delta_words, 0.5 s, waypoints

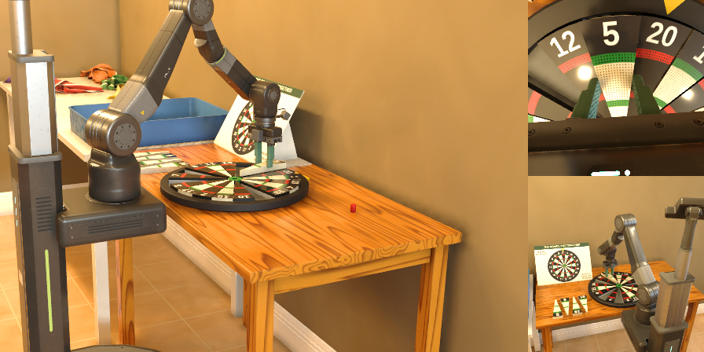R 13 635 2375, 0 100 0, 72 0 -70, 40. Base. Camera 700, 1 28 96, 100 -2 0

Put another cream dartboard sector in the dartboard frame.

R right 1 down 15 close 10 B500500500
